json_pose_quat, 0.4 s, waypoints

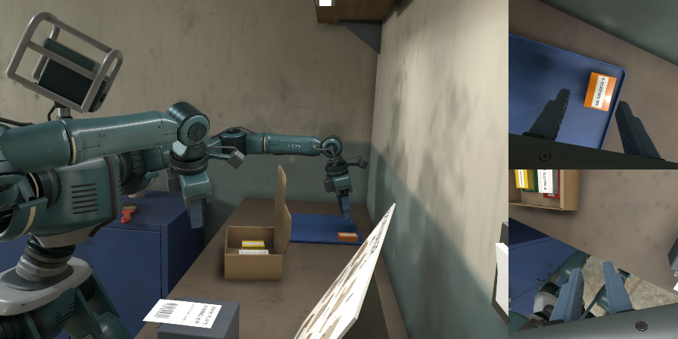R 411 -87 1101, -13 41 -90, 60 -69 -40, 24. L 638 476 987, 24 8 -97, 34 -94 1, 55. Base. Camera 789 -845 1352, -32 93 -18, 95 32 3
{"right": {"position": [0.411, -0.087, 1.101], "rotation": [0.220, -0.920, -0.323, -0.006], "gripper": 0.024}, "left": {"position": [0.638, 0.476, 0.987], "rotation": [0.017, -0.977, -0.172, -0.124], "gripper": 0.055}, "base": [0.000, 0.000, 0.000]}

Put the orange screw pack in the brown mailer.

{"right": {"rotation": [0.221, -0.920, -0.323, -0.006]}, "left": {"position": [0.647, 0.466, 0.936], "rotation": [0.017, -0.978, -0.166, -0.123]}}
